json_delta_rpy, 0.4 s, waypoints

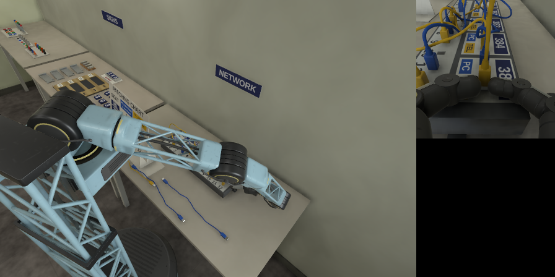R 533 -422 60, 32 91 -26, 94 -34 -3, 7, tips 0 -17 158, 30 94 176, 0 13 160, -30 94 176. Base. Camera -250 -558 1050, 68 26 -69, 41 -91 6

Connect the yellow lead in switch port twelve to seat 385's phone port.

{"arm": {"position": {"x": 1.4, "y": 1.7, "z": -1.3}, "rotation": {"roll": 0.0, "pitch": -0.1, "yaw": 0.0}, "grip": 0.07, "thumb": {"thumb_x": 0.0, "thumb_y": -0.9, "thumb_z": 0.0}, "index": {"index_x": 0.0, "index_y": 0.1, "index_z": -0.1}, "middle": {"middle_x": 0.0, "middle_y": 1.9, "middle_z": 0.1}, "ring": {"ring_x": 0.0, "ring_y": 0.1, "ring_z": -0.1}}}
